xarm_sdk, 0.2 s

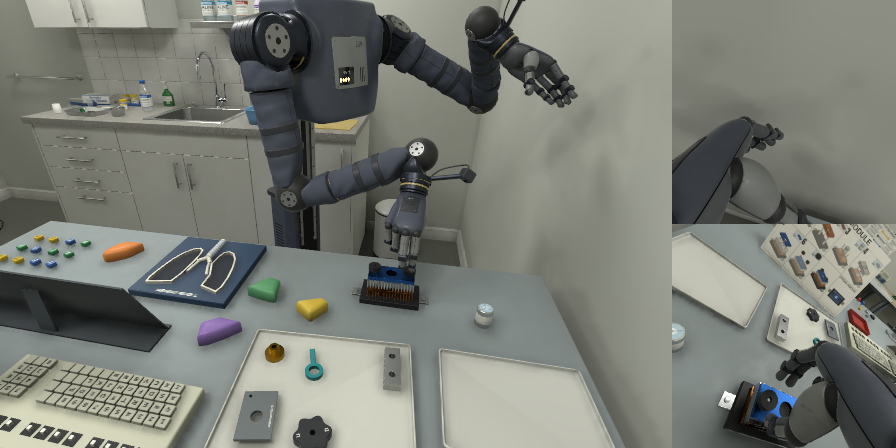R 427 -151 108, 0 0 -100, 38 -92 0, 41, tips 15 19 125, 24 75 126, 6 75 125, -10 40 66, -22 39 60. L 532 183 420, 60 -45 -66, -50 -86 13, 96, tips 15 12 123, 21 -106 124, 4 -106 125, -13 -107 122, -28 -104 102. Base. Camera 758 -741 535, -60 65 -46, 73 68 0
right.set_servo_cartesian([426.9, -151.3, 108.4, -180.0, 0.1, 22.5])
right.set_gripper_position(364)
right.move_thumb(15.2, 18.7, 124.5)
right.move_index(23.5, 74.8, 125.6)
right.move_middle(6.0, 74.8, 125.0)
right.move_ring(-9.8, 40.1, 66.1)
right.move_little(-21.5, 39.2, 59.7)
left.set_servo_cartesian([531.6, 182.7, 419.9, 168.8, -47.4, -22.0])
left.set_gripper_position(850)
left.move_thumb(15.0, 12.0, 123.1)
left.move_index(21.1, -105.6, 124.2)
left.move_middle(4.0, -106.2, 125.3)
left.move_ring(-12.6, -106.9, 121.5)
left.move_little(-28.2, -104.4, 102.2)
base.move(0.0, 0.0, 0.0)

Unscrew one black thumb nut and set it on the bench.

right.set_servo_cartesian([427.0, -151.2, 108.3, -180.0, 0.1, 22.5])
right.set_gripper_position(365)
right.move_thumb(15.3, 18.2, 124.7)
right.move_index(23.5, 74.9, 125.7)
right.move_middle(6.9, 75.5, 125.4)
right.move_ring(-9.9, 40.4, 66.7)
right.move_little(-21.4, 39.3, 59.7)
left.set_servo_cartesian([531.0, 182.7, 420.1, 168.9, -47.4, -22.0])
